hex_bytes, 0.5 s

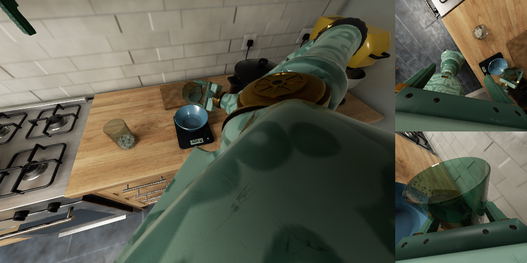R -12 390 511, -77 19 61, 20 -83 52, 83. L -277 60 179, 0 100 0, 51 0 86, 110. Camera 1456, 0 81 59, 100 0 0

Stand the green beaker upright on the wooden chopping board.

81881A7FF87D806961569800800800800800800000
